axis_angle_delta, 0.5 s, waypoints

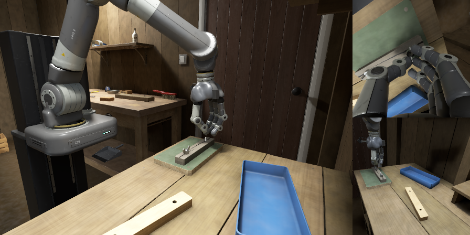R 537 252 94, 6 9 -99, 57 81 11, 0, tips 0 -10 175, 30 7 177, 0 12 179, -30 3 176. Camera 796 -390 310, -51 82 -25, 85 53 1

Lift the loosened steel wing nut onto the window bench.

position: -5.2 -0.2 0.0; rotation: 0.03 -0.05 -1.00 39.4; gripper: 0.0; thumb: 0.0 0.9 -0.5; index: 0.0 -0.3 -0.1; middle: 0.0 -1.2 -0.6; ring: 0.0 0.0 0.0
